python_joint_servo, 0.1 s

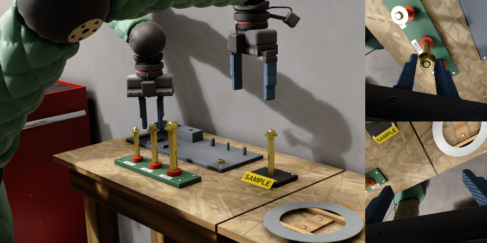R joints -12 127 27 111 127 -86 33, 619 -418 250, 0 0 -100, 0 -100 0, 110. L joints 127 21 -105 119 120 -74 150, 534 -88 117, 0 0 -100, 87 -49 0, 28. Torso joints 510. Camera -20 -1440 506, 41 87 -26, 90 -44 -5
right.servo_j([-0.218, 2.220, 0.475, 1.943, 2.223, -1.505, 0.580])
right.gripper.move(0.110)
left.servo_j([2.216, 0.360, -1.835, 2.085, 2.097, -1.285, 2.625])
left.gripper.move(0.028)
torso.move(0.510)

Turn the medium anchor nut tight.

right.servo_j([-0.219, 2.221, 0.475, 1.942, 2.223, -1.504, 0.580])
left.servo_j([2.220, 0.363, -1.838, 2.089, 2.093, -1.278, 2.647])
